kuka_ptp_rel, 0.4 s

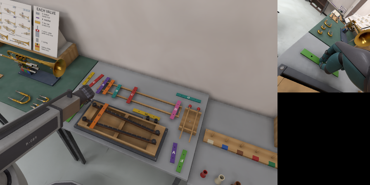R joints -18 67 108 40 -74 -100, 508 273 19, -6 0 -100, -27 96 2, 2, tips 14 37 122, 23 48 119, 6 59 123, -8 28 66, -17 30 57. Torso joints 701. Base. Camera 263 -474 1000, 48 43 -76, 68 -74 1

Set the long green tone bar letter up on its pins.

PTP_REL {A1 0.09, A2 0.74, A3 -4.0, A4 -0.15, A5 -0.61, A6 0.43}
GRIP(0.0)
SET_ring({ring_x -0.9, ring_y 0.9, ring_z -0.9})
